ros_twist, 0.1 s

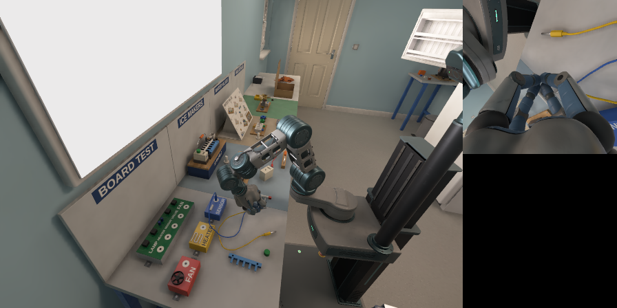R 422 65 106, -50 -29 -82, 83 -42 -36, 5, tips 0 -9 157, 13 0 160, 0 15 160, -12 0 158. Base. Camera 482 713 824, 8 -82 -57, -99 -11 2

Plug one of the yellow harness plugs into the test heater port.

twist: {linear: {x: 0.091, y: 0.039, z: 0.093}, angular: {x: 0.20, y: -0.68, z: -0.07}}
gripper: {position: 0.000}
thumb: {thumb_x: 0.000, thumb_y: 0.000, thumb_z: 0.000}
index: {index_x: 0.000, index_y: 0.000, index_z: 0.000}
middle: {middle_x: 0.000, middle_y: 0.000, middle_z: 0.000}
ring: {ring_x: 0.000, ring_y: 0.000, ring_z: 0.000}
cmd_vel: {linear: {x: 0.000, y: 0.000}, angular: {z: 0.00}}
